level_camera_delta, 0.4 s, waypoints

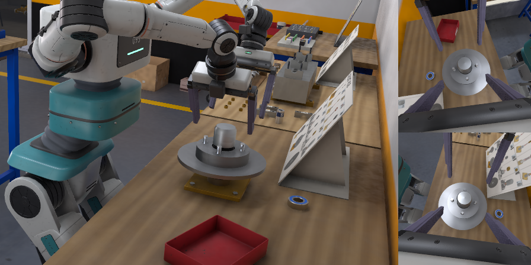R 104 425 1242, 15 88 45, 95 0 -31, 128. L 146 426 1369, -15 88 -45, -95 0 32, 128. Base. Camera 625, 4 35 94, 99 -10 0

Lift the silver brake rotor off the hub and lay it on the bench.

R500599519500500500500 L486598478500500500500 B500500500
